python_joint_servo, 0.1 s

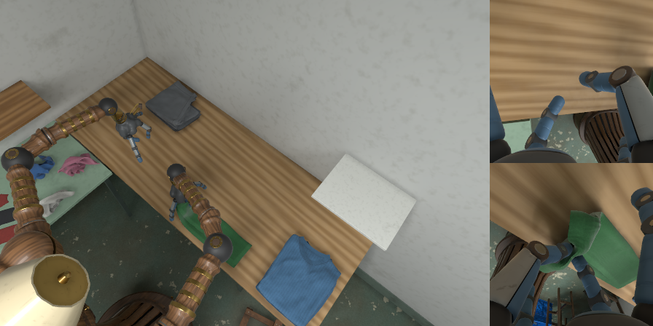R joints -8 86 -102 69 -92 85 -14, 659 206 928, 1 -14 -99, 1 -99 14, 5, tips 0 -11 179, 115 0 177, 0 13 180, -116 0 177. L joints 76 90 -95 82 -78 69 -37, 723 607 1037, 26 -21 -94, 72 -61 34, 41, tips 0 30 179, 146 0 157, 0 -30 179, -146 0 157. Torso joints 362. Base. Camera 295 -377 2520, 40 29 -87, 66 -75 6
right.servo_j([-0.133, 1.498, -1.772, 1.197, -1.610, 1.485, -0.243])
right.gripper.move(0.005)
right.move_thumb(0.000, -0.011, 0.179)
right.move_index(0.115, 0.000, 0.177)
right.move_middle(0.000, 0.013, 0.180)
right.move_ring(-0.116, 0.000, 0.177)
left.servo_j([1.324, 1.577, -1.650, 1.429, -1.357, 1.205, -0.641])
left.gripper.move(0.041)
left.move_thumb(0.000, 0.030, 0.179)
left.move_index(0.146, 0.000, 0.157)
left.move_middle(0.000, -0.030, 0.179)
left.move_ring(-0.146, 0.000, 0.157)
torso.move(0.362)
base.move(0.000, 0.000, 0.000)

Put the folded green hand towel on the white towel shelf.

right.servo_j([-0.053, 1.509, -1.747, 1.289, -1.606, 1.469, -0.234])
right.gripper.move(0.000)
right.move_thumb(0.000, 0.003, 0.171)
right.move_index(0.116, 0.000, 0.177)
right.move_middle(0.000, -0.010, 0.166)
left.servo_j([1.324, 1.579, -1.649, 1.430, -1.357, 1.206, -0.640])
left.move_index(0.146, 0.000, 0.158)
torso.move(0.361)
